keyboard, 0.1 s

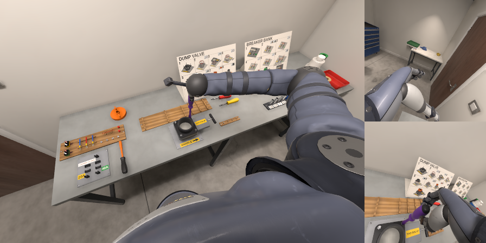R 47 492 459, -3 100 9, 19 -9 98, 19, tips 12 30 123, 24 66 125, 6 63 124, -11 43 56, -22 42 51. L -506 152 99, -65 54 53, 63 0 78, 96, tips 15 12 123, 21 -106 124, 4 -106 125, -13 -107 122, -28 -104 102. Base. Head -22 57. Camera 1615, 0 84 54, 100 0 0

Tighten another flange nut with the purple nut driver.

R> r1 s1 e6 x15
